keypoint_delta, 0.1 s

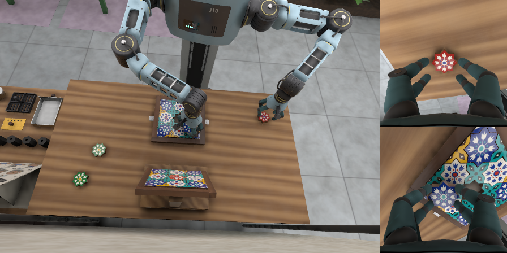R 65 838 385, -1 100 2, -67 -2 74, 39, tips 19 -28 131, 19 28 131, -19 28 131, -19 -27 131. L 434 848 473, 0 100 0, -97 0 24, 52, tips 19 34 131, 19 -34 131, -19 -34 131, -19 34 131. Base. Camera 897, 7 91 42, 100 -8 0

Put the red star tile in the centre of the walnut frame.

R519505494492499508511501486t500510498i500484496m500484496r500517495 L500500500495500501504500499t500500500i500500500m500501500r500500500 B500500500
